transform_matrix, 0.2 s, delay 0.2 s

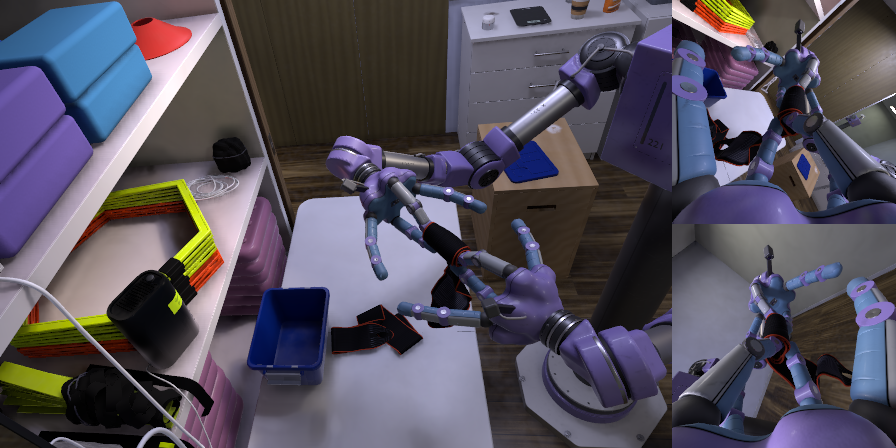R 700 -127 528, 0 99 -13, -7 -13 -99, 1, tips 0 -10 181, 115 0 177, 4 10 184, -115 0 177. L 700 -50 527, 0 -99 -15, 7 -14 99, 1, tips 0 10 181, 131 0 169, 4 -10 184, -130 0 169. Camera 1078 303 1140, -30 -66 -69, -83 54 -15
right matrix: 0.997 -0.073 0.005 0.700 -0.015 -0.133 0.991 -0.127 -0.072 -0.988 -0.134 0.528; gripper: 0.001; thumb: 0.000 -0.010 0.181; index: 0.115 0.000 0.177; middle: 0.004 0.010 0.184; ring: -0.115 0.000 0.177
left matrix: 0.998 0.066 0.000 0.700 0.010 -0.145 -0.989 -0.050 -0.065 0.987 -0.145 0.527; gripper: 0.001; thumb: 0.000 0.010 0.181; index: 0.131 0.000 0.169; middle: 0.004 -0.010 0.184; ring: -0.130 0.000 0.169

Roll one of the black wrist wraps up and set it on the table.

right matrix: 0.997 -0.073 0.005 0.700 -0.014 -0.133 0.991 -0.127 -0.072 -0.988 -0.134 0.528; gripper: 0.000; thumb: 0.000 0.003 0.174; middle: 0.000 -0.009 0.174; ring: -0.116 0.000 0.176
left matrix: 0.998 0.066 0.000 0.700 0.010 -0.145 -0.989 -0.050 -0.066 0.987 -0.145 0.527; gripper: 0.000; thumb: 0.000 0.001 0.177; middle: 0.000 0.003 0.177; ring: -0.130 0.000 0.170
